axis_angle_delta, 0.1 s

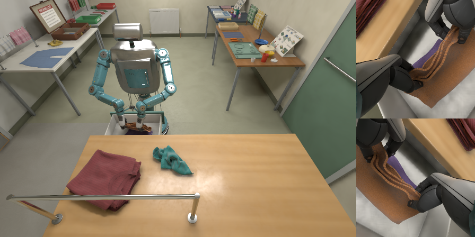R 473 -94 741, -35 2 -94, 94 -5 -35, 6, tips 16 33 124, 20 54 125, 3 54 124. L 497 51 741, -34 10 -93, -89 27 36, 6, tips 16 -36 124, 21 -57 125, 4 -58 124. Base. Camera 1415 349 1793, -70 1 -72, 2 100 -1

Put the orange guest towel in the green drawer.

right position: 1.0 -0.2 -1.3; rotation: 0.00 1.00 0.00 2.0; gripper: 0.0; thumb: 0.2 2.2 -0.8; index: -0.1 -1.2 -0.5; middle: 0.1 -0.5 -0.2
left position: 1.2 -0.2 -1.3; rotation: 0.32 0.95 0.00 1.6; gripper: 0.0; thumb: 0.1 -2.0 -0.8; index: 0.0 1.2 -0.5; middle: 0.1 0.5 -0.2
